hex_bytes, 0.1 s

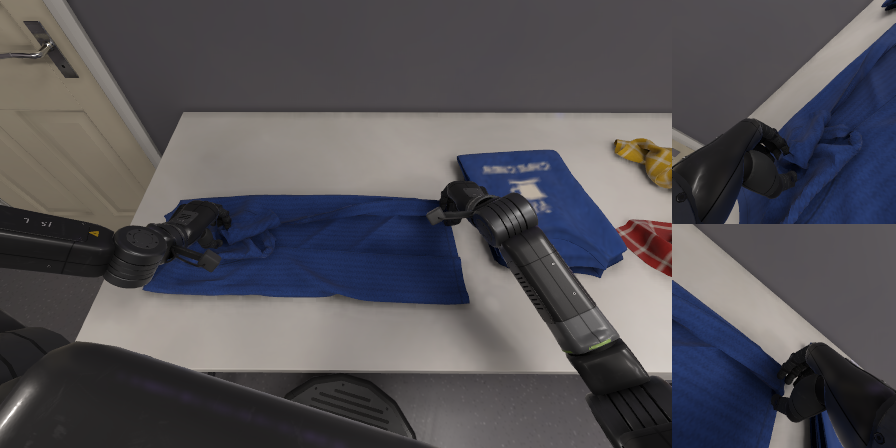R 256 575 429, 0 98 19, 1 -19 98, 23, tips 15 28 124, 21 66 125, 4 66 125, -12 66 122, -27 68 109. L -250 559 366, 6 96 26, -20 26 -94, 25, tips 15 -27 125, 21 -67 125, 4 -67 125, -12 -67 122, -27 -69 109. Base. Head 15 54. Camera 1426, 0 82 57, 100 0 0

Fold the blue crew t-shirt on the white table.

7FF7F97FA800800800B068008008008008008008008008008008008008008008007F880F803800800800A7A800800800800800800800800800800800800800800800800800800800800
